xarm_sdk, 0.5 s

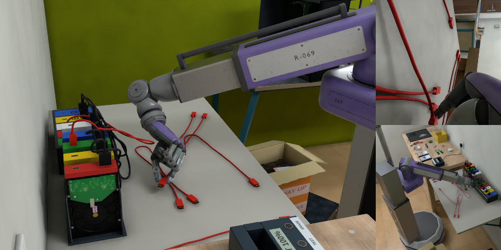R 504 -242 37, 61 44 -66, -62 78 -5, 0, tips 15 38 122, 15 64 122, 6 32 75, -8 28 66, -17 30 58. Base. Camera 971 517 604, -52 -74 -43, -82 57 2
arm.set_servo_cartesian([503.8, -241.6, 36.6, -176.0, 48.5, -138.6])
arm.set_gripper_position(0)
arm.move_thumb(14.6, 37.9, 121.8)
arm.move_index(15.5, 64.0, 122.4)
arm.move_middle(6.5, 32.4, 75.4)
arm.move_ring(-8.0, 28.4, 66.4)
arm.move_little(-16.8, 30.3, 57.6)
base.move(0.0, 0.0, 0.0)

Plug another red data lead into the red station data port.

arm.set_servo_cartesian([504.1, -241.8, 48.1, -176.0, 48.6, -138.6])
arm.set_gripper_position(2)
arm.move_thumb(15.6, 42.9, 119.8)
arm.move_index(16.0, 60.1, 121.5)
arm.move_middle(6.5, 32.0, 73.7)
arm.move_ring(-8.1, 28.8, 64.3)
arm.move_little(-16.7, 30.5, 59.5)
